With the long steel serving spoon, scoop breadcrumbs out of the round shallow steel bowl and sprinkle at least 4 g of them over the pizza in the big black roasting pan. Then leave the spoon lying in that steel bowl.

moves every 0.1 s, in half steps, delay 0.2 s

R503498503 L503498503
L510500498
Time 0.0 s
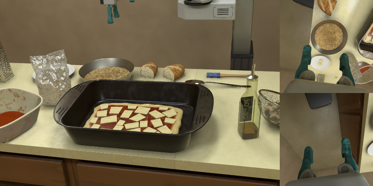C527 R485608717500600500475500403072e550516737 L463606626500600500475500403072e528516651

L521506494500500503495
L540514486
L563524476501498506495
L582532466502496507500
L598538458501496508495
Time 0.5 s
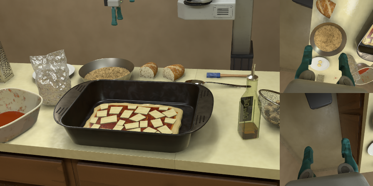C527 R485608717500600500475500403072e550516737 L469609623499600500475500403063e530515651

L605542456501498508500
L605544456502498510494
L608544456504496508500
L608544456502496507495
L606544455501498508500
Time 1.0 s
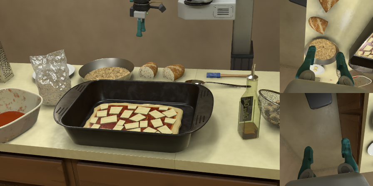C527 R485608717500600500475500403072e550516737 L494620612490599502478500403051e539512648

L608544456501498508495
L608544456501496508500
L608544456501496508495
L606544455499498507500
L606546455499498507496
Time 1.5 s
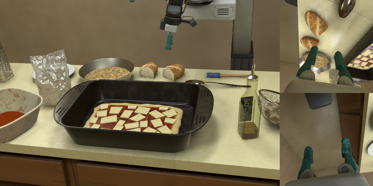C527 R485608717500600500475500403072e550516737 L521632600482598504481500402038e545514638

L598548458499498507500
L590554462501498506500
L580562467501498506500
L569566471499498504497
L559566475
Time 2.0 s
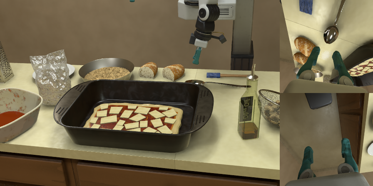C527 R485608717500600500475500403072e550516737 L547646589475597505483500401032e557522620

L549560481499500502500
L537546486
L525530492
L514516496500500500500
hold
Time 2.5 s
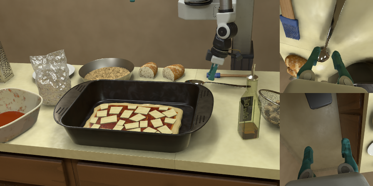C527 R485608717500600500475500403072e550516737 L560661583473596505484500401029e570537608

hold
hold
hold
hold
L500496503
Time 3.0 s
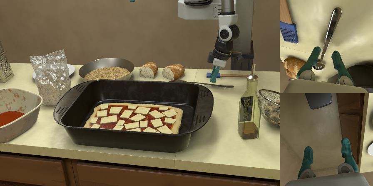C527 R485608717500600500475500403072e550516737 L561663583473596505484500401029e571539607

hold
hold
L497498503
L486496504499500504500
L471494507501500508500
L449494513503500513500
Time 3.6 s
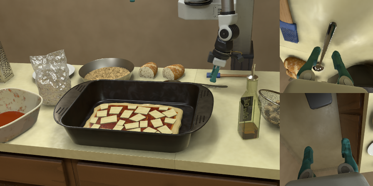C527 R485608717500600500475500403072e550516737 L561662583473596505484500401029e571539607

L431496516503500515500
L422500517501500511500
L425502517
L440502513
L458502510
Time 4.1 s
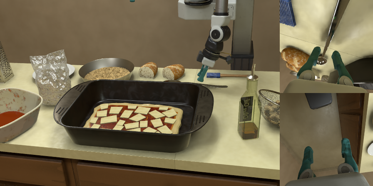C527 R485608717500600500475500403072e550516737 L546662585464593506484500401029e571539606

L481500505
L495498503
hold
hold
hold
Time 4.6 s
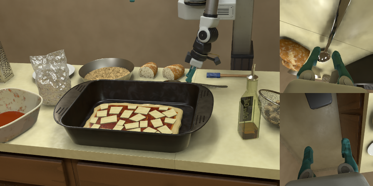C527 R485608717500600500475500403072e550516737 L537663587463593506484500401029e567540605

hold
hold
L503498503
hold
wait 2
L500502500
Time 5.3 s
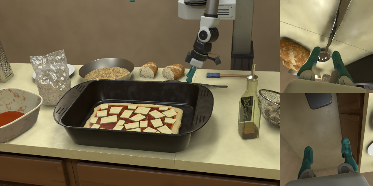C527 R485608717500600500475500403072e550516737 L537663587463593506484500401029e568540605

L500506500499502502500
L500508500
L500508500
L500508500500502500500
L502510501
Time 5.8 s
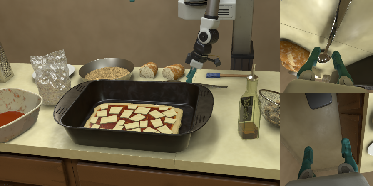C527 R485608717500600500475500403072e550516737 L537664587463593506483500401029e568541605

L500510503
L500508503
L502508501
L502508501
L502510501
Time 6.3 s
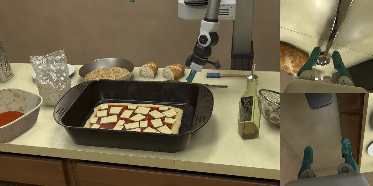C527 R485608717500600500475500403072e550516737 L537667587463593506482500402029e569544603

L500508503
L500508503
L500508503
L502510501
L502508501
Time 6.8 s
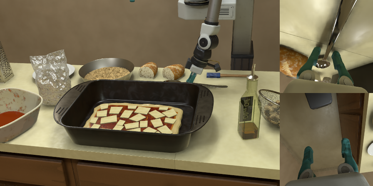C527 R485608717500600500475500403072e550516737 L537670587463593507482500402029e570546602

L502498501
hold
hold
hold
hold
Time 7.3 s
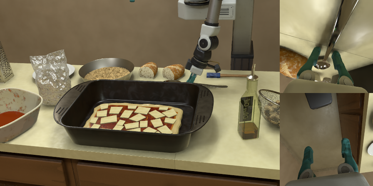C527 R485608717500600500475500403072e550516737 L537670587463593507482500402029e570547602

hold
L502492501
L502486501500500500471
L500488503
L500494503
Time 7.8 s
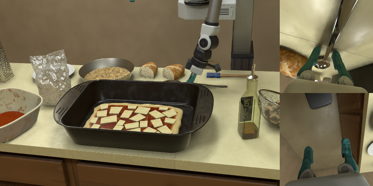C527 R485608717500600500475500403072e550516737 L537670587463593506482500402029e570547602

hold
hold
hold
L500496503
L500484503
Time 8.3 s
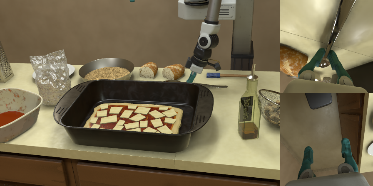C527 R485608717500600500475500403072e550516737 L537669587463593507482500402007e569545602

L499468502
L499448502
L497436503
L496440505
L493456505
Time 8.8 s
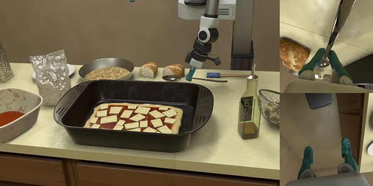C527 R485608717500600500475500403072e550516737 L537661587463593506482499402007e568540605

L495478503
L499492502
hold
hold
L490490512500492500500
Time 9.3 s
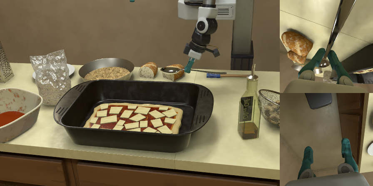C527 R485608717500600500475500403072e550516737 L535654587463593507482500402007e565532611

L473480524501484498500
L448472543503472497500
L425470558503460497500
L407476571505452497500
L399486578508448496500
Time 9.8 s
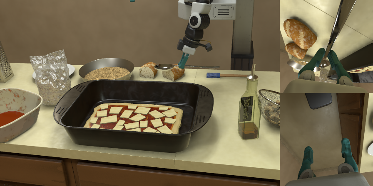C527 R485608717500600500475500403072e550516737 L528650593464593502498501400007e563528614

L395490580508448496500
L390490576507446498500
L384492574507446501500
L380494573507446501500
L374494573507444501500e394556476
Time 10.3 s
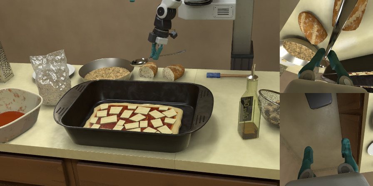C527 R485608717500600500475500403072e550516737 L500647613470595491544506411007e561532610

L374494573507446501500e385556492
L375494569509446502500e386554508
L379496564507448503500e390552522
L390500557507454503500e399550529
L408504544505462504500e421542531
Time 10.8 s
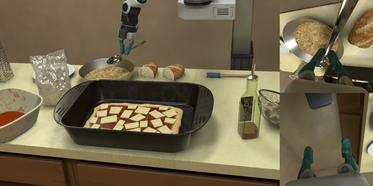C527 R485608717500600500475500403072e550516737 L467646631477596485582510443007e535546606

L433502528503472503500e446532526
L458502517502482504500
L481500508500492503500
hold
hold
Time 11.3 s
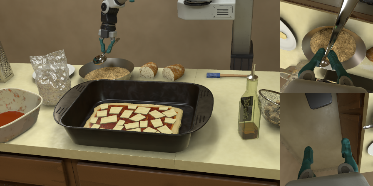C527 R485608717500600500475500403072e550516737 L449647640480597483594513468007e517556613

hold
hold
hold
L497500497507498511500
L488506493518496522500
L479512488531492535500
